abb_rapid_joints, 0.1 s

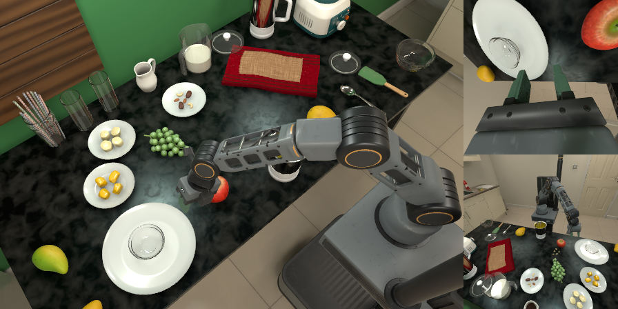R joints -43 39 82 16 43 41, 463 426 141, 8 33 -94, -13 -93 -34, 42. Torso joints 480. Camera 88 589 1056, 39 -32 -86, -64 -77 -1
MoveAbsJ [-43.2,39.5,82.0,15.9,43.1,41.4], vmax, fine, tool0;
g_MoveTo 42.2;
Set_torso [480.3];

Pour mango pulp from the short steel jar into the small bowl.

MoveAbsJ [-38.8,33.3,89.1,18.2,45.4,28.7], vmax, fine, tool0;
